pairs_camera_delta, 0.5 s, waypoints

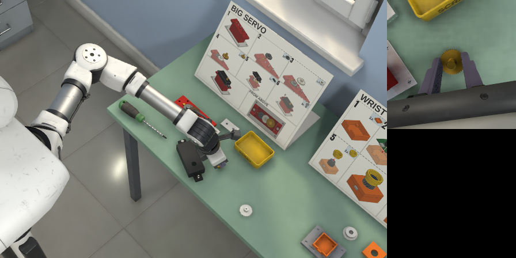R 81 95 1694, 27 38 88, 43 77 -47, 31. Camera 1494, 5 -54 -84

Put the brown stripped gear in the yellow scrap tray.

position x=-5 y=-52 z=-55 rotation rx=-6.4 ry=-11.2 rz=-16.4 grip=+1
